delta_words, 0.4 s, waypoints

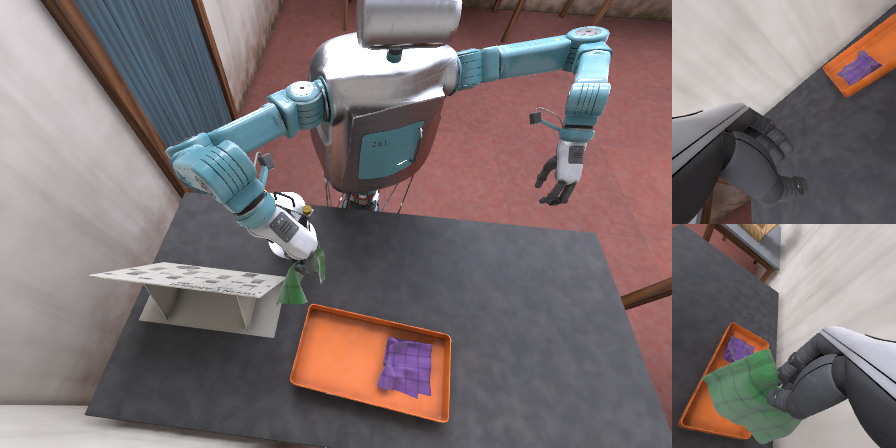R -61 533 237, -2 100 -4, 85 0 -52, 0, tips 15 36 124, 21 51 125, 5 51 125. L 539 623 475, 0 100 0, 0 0 100, 33, tips 15 -23 124, 21 -71 125, 4 -71 125. Base. Camera 965, 1 86 51, 100 -2 0

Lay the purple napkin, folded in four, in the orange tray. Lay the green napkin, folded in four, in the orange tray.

R away 1 tipaway 0 open 1t501510497i499492497m500496498 L down 1 tipaway 0 open 1t500499500i500500500m500500500 B501481565
